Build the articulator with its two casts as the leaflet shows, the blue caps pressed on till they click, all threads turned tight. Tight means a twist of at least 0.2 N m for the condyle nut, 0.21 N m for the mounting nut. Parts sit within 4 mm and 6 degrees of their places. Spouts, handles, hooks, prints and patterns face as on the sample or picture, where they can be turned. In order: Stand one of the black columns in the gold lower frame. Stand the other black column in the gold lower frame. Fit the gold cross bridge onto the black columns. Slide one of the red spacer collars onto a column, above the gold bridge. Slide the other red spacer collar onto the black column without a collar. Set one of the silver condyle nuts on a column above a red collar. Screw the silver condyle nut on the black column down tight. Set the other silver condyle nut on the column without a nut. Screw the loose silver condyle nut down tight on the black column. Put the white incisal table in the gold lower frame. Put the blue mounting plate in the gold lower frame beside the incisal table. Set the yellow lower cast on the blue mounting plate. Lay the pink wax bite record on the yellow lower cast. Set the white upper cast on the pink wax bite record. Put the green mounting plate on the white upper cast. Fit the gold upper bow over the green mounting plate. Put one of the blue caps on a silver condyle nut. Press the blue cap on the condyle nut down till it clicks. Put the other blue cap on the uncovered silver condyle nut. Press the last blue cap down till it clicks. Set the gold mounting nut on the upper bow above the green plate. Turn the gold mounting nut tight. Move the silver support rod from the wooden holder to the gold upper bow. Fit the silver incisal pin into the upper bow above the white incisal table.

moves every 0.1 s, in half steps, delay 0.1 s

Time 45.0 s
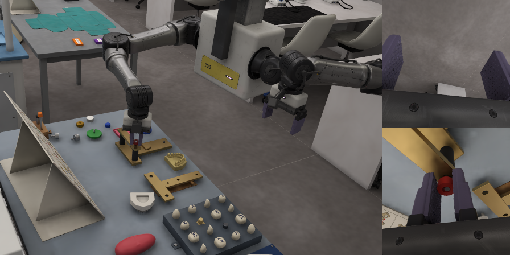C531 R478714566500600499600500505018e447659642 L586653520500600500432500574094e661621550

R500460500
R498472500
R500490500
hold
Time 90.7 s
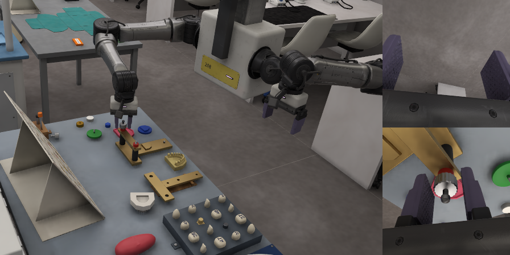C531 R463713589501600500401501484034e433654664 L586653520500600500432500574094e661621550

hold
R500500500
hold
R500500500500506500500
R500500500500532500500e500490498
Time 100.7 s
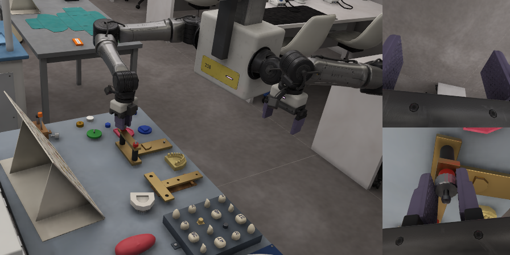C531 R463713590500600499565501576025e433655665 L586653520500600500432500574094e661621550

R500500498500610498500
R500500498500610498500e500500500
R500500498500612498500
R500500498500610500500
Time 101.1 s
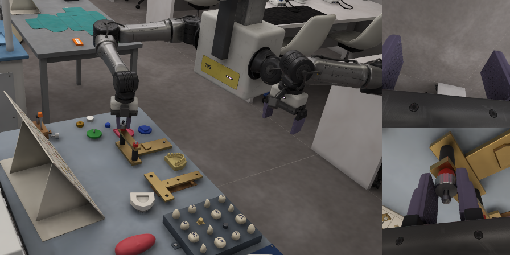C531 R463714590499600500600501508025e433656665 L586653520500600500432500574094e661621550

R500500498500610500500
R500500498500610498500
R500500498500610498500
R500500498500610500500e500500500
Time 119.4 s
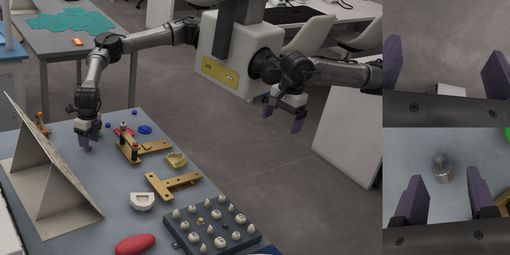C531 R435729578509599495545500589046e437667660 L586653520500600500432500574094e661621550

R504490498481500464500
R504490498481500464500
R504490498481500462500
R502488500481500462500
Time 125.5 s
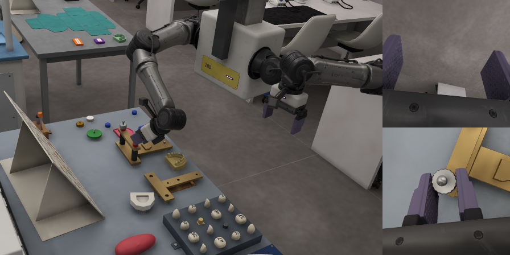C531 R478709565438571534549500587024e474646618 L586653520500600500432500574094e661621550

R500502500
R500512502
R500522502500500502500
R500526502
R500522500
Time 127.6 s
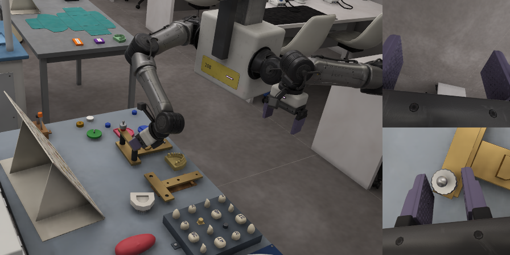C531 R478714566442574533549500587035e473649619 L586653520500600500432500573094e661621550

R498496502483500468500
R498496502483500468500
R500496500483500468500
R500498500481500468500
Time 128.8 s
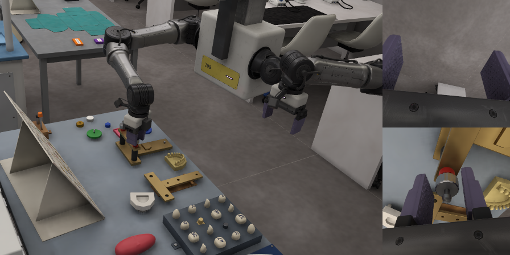C531 R477712566498600500548501588035e448652640 L586653520500600500432500574094e661621550

R500500500500432498500
R500500500500416500500
R500500500500410502500
R500500500500408502500
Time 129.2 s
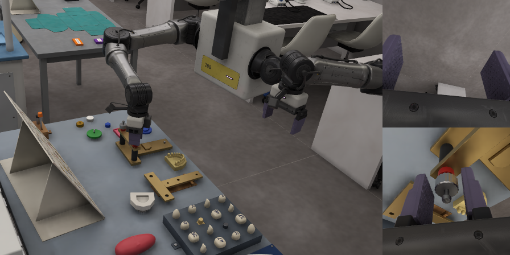C531 R478712566500600500501500600035e447654641 L586653520500600500432500574094e661621550

R500500500500412500500
R500500500500420500500
R500500500500442500500
R500500500500470500500
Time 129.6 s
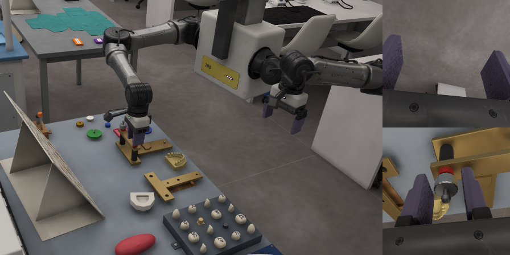C531 R477712566500600500445500583035e447654641 L586653520500600500432500574094e661621550

hold
hold
R500500500500502500465
hold
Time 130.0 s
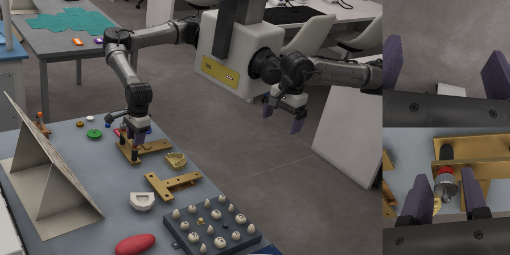C531 R477712566500600500438500579035e447654641 L586653520500600500432500574094e661621550

hold
hold
hold
hold
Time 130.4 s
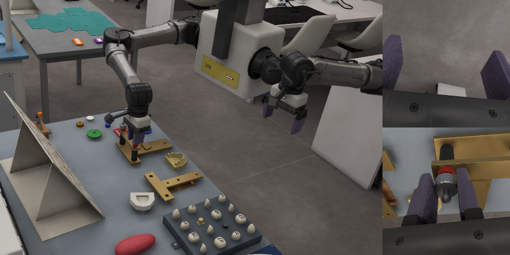C531 R478712566500600500439500579025e447654641 L586653520500600500432500574094e661621550

R500500500500504500500
R500500500500532500500
R500500500500566500500
R500500500500592500500
R500500500500606500500
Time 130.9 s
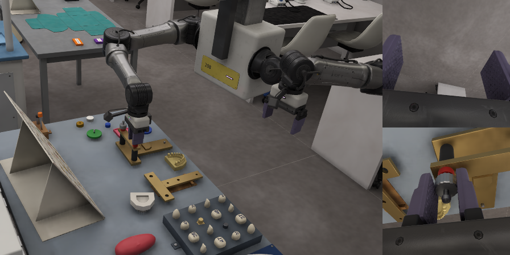C531 R478712566500600500458500591025e447654641 L586653520500600500432500574094e661621550

R500500500500610500500e500494500
R500500500500612500500
R500500500500612500500
R500500500500614498500
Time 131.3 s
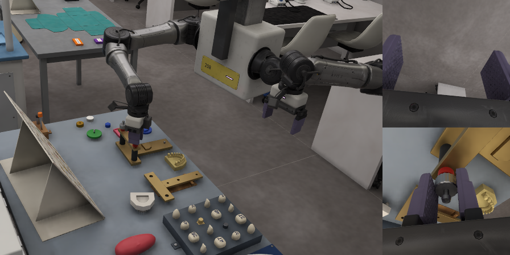C531 R478712566500600500533500595025e447653641 L586653520500600500432500574094e661621550

R500500500500614498500
R500500498500612500500
R500500498500612500500
R500500498500612500500
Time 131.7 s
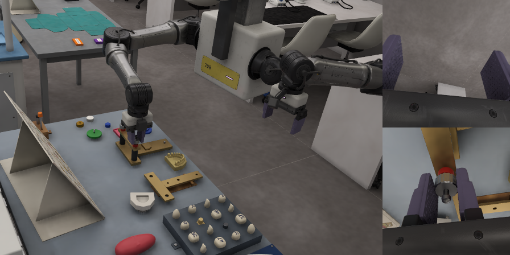C531 R478712566500600500591500542025e447653641 L586653520500600500432500574094e661621550

R500500498500614500500
R500500498500614498500e500494500
R498500498500612498500
R498500498500612500500
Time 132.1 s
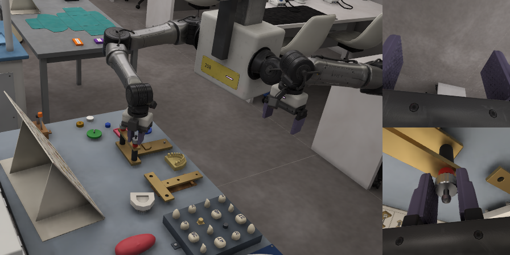C531 R478712566500600500593500464025e447653641 L586653520500600500432500574094e661621550

R498500500500612500500
R500500500500614500500
R500500500500614500500
R500500500500612500500
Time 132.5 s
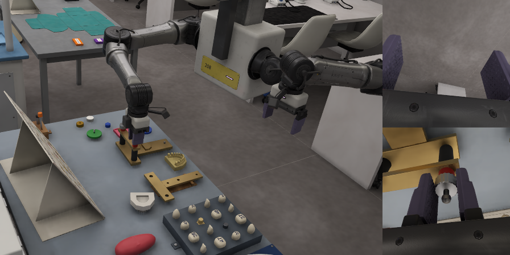C531 R478713566500600500530500405025e447653641 L586653520500600500432500574094e661621550

R500500500500612500500
R498500500500610500500
R498500500500602500500
R500500500500586500500
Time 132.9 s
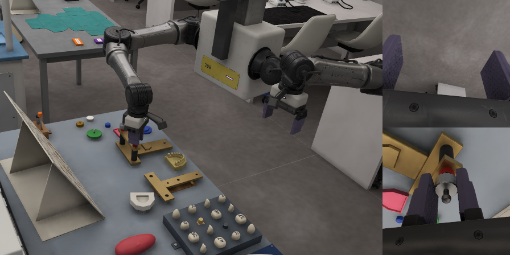C531 R478713566500600500462500408025e447653641 L586653520500600500432500574094e661621550

R500500500500552500500
hold
hold
R500500502500500500500
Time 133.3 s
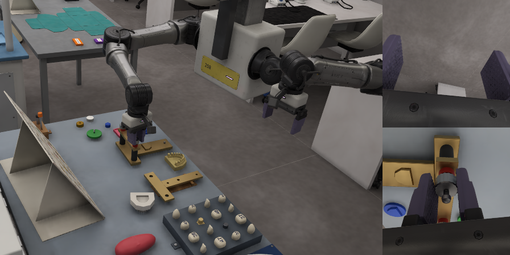C531 R478713566500600500429500430025e447653641 L586653520500600500432500574094e661621550

hold
R500500502500500500510
hold
hold
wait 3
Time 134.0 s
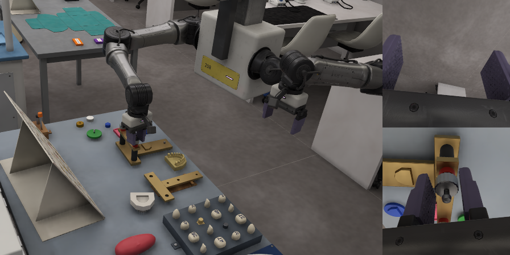C531 R478713566500600500428500430035e447653641 L586653520500600500432500574094e661621550

R500500498500494500500
R500500498500468500500
R500500500500436500500
R500500500500410500500
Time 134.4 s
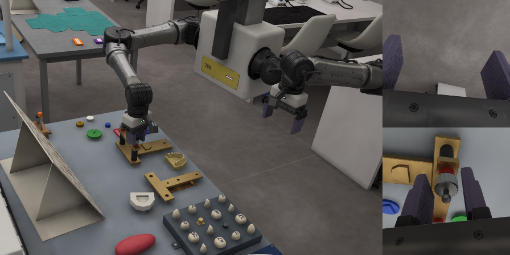C531 R478713566500600500440500420035e447653641 L586653520500600500432500574094e661621550

R500500500500398500500
R500500500500392500500
R500500500500390500500
R498500500500390500500e500494500
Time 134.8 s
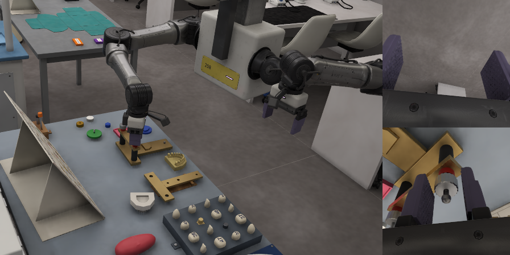C531 R478713566500600500508500400035e447653641 L586653520500600500432500574094e661621550

R500500500500390500500
R500500500498390500500
R500500500500390500500
R500500500500390500500
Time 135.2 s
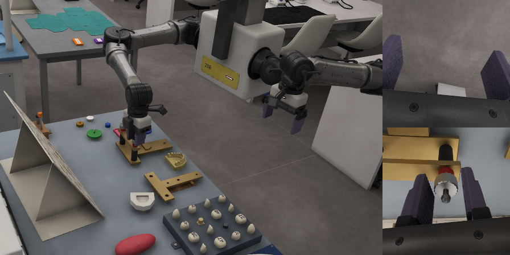C531 R478713566500600500576500435035e447653641 L586653520500600500432500574094e661621550

R500500500500390500500
R500500500500390500500
R500500500500390500500
R500500500500390500500
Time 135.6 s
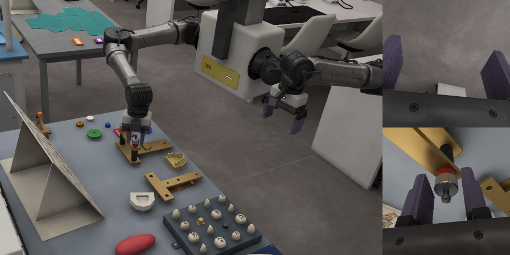C531 R478713566500600500599500517035e447654641 L586653520500600500432500574094e661621550

R500500500498390500500
R500500500498390500500
R500500500500390500500
R500500500500390500500
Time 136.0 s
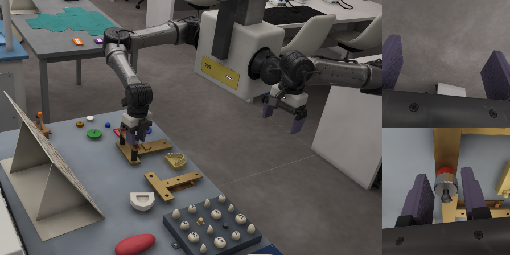C531 R478713566500600500558500582035e447654641 L586653520500600500432500574094e661621550

R500500500500390500500
R500500500500390500500
R500500500500390500500e500494500
R500500500500390500500
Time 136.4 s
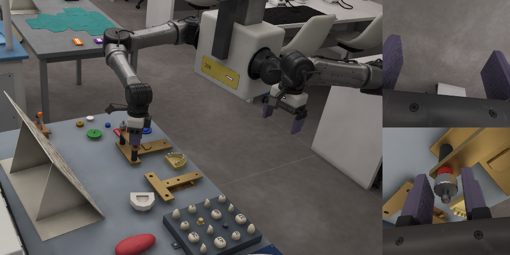C531 R478713566500600500493500600035e447654641 L586653520500600500432500574094e661621550

R500498500500390500500
R500500500500390500500
R500500500500390500500
R500500500500390502500
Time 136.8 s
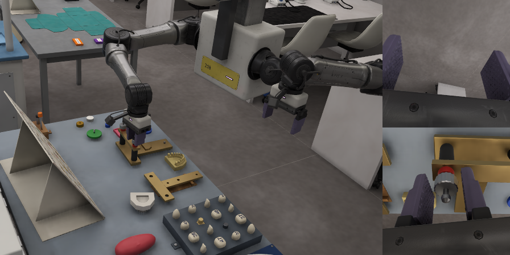C531 R478713566501600500425500566035e447654641 L586653520500600500432500574094e661621550

R500500500500392502500
R500500500500402500500
R500500500500418498500
R500500500500450500500
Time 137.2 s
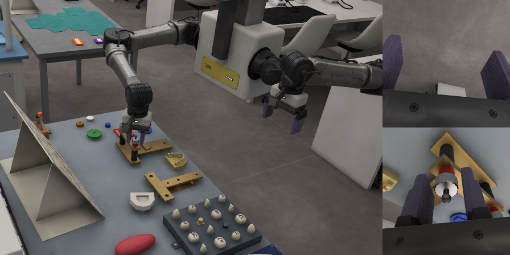C531 R478713566500600500400500493035e447654641 L586653520500600500432500574094e661621550

R500500500500480500500
hold
hold
R500500500500500500465
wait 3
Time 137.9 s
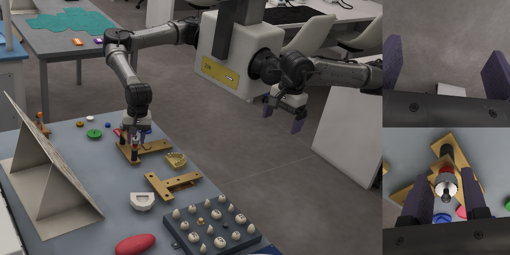C531 R478713566500600500401500484035e447654641 L586653520500600500432500574094e661621550

hold
hold
hold
hold
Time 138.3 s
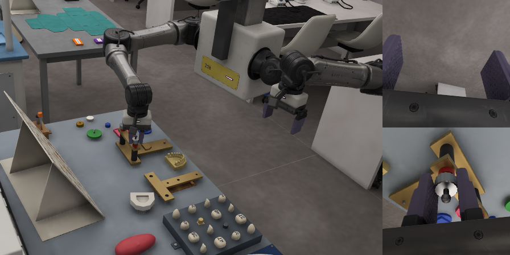C531 R478713566500600500401500484025e447654641 L586653520500600500432500574094e661621550

R500500500500506500500
R500500500500532500500
R500500500500564500500
R500500500500590500500
R500500500500604500500e500494500
